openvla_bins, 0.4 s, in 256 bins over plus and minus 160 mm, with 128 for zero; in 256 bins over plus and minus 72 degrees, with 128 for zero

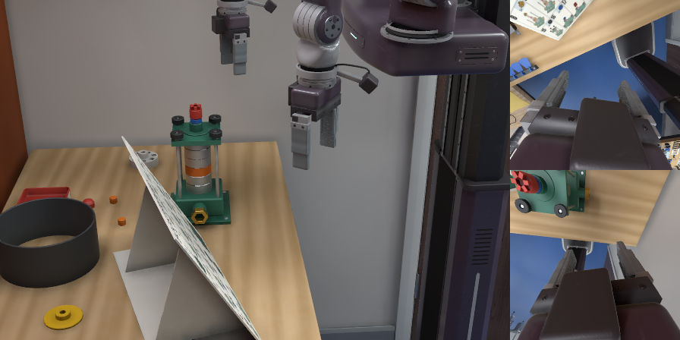R -51 -246 1752, 0 90 43, -36 -40 84, 78. L 103 -34 1298, 1 90 43, 50 -38 78, 94. Base. Camera 855, -1 -90 -44

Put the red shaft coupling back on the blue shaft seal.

167 98 184 128 114 121 254 128 128 128 128 128 128 255 128 128 128
